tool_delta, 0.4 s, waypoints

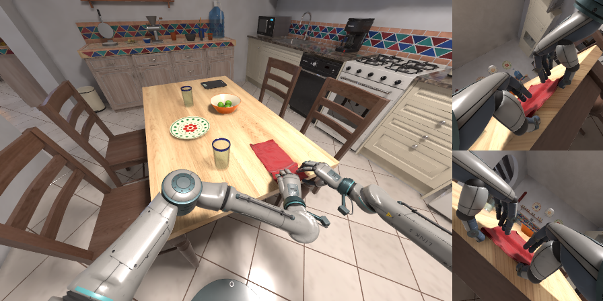R 324 517 393, -40 76 51, -46 -65 60, 33, tips 15 23 122, 21 70 123, 4 72 123, -13 70 119, -27 72 108. L 247 519 358, 8 77 64, -9 64 -76, 41, tips 15 -17 122, 21 -72 123, 4 -73 123, -13 -71 119, -28 -72 108. Camera 540, 0 69 73, 100 0 0

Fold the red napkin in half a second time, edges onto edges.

R500494500500500500486t499507500i500493500m500492500r500494500l500493500 L500506500500500500479t500489500i500509500m500509500r500506500l500507500
